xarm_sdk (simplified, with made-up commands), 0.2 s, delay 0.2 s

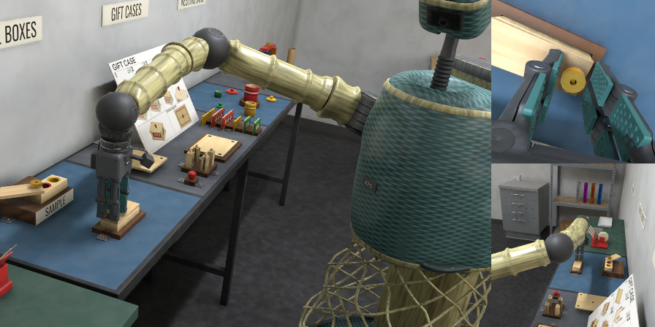R 873 -63 861, 0 0 -100, 58 82 0, 32. Base. Camera 1142 1048 1485, -43 -81 -39, -90 42 14
arm.set_servo_cartesian([872.9, -63.3, 861.5, 180.0, 0.1, 144.6])
arm.set_gripper_position(244)
base.move(0.0, 0.0, 0.0)

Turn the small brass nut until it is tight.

arm.set_servo_cartesian([873.1, -63.6, 861.1, 180.0, 0.0, 114.9])
arm.set_gripper_position(93)
